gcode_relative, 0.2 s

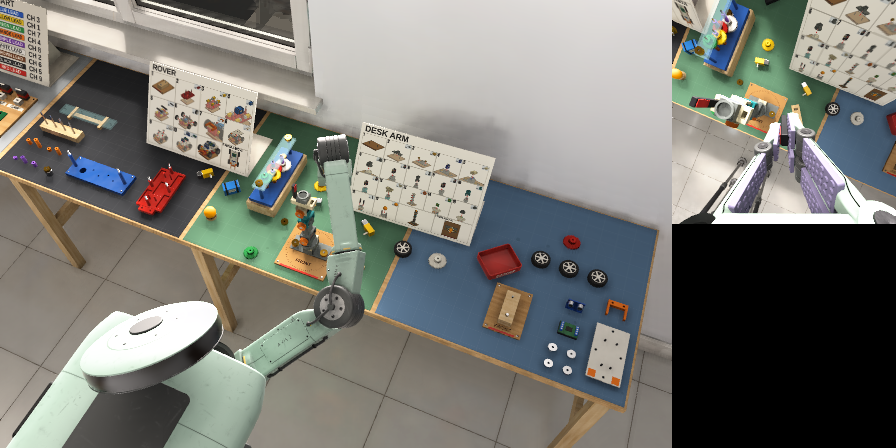R 802 -60 348, 24 11 -96, 39 -92 0, 8. Base. Camera -127 -519 1669, 51 26 -82, 41 -91 -3

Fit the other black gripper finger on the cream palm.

G91 G1 X-2.7 Y29.6 Z0.5 A-2.0 B5.0 C-11.2 S0.1
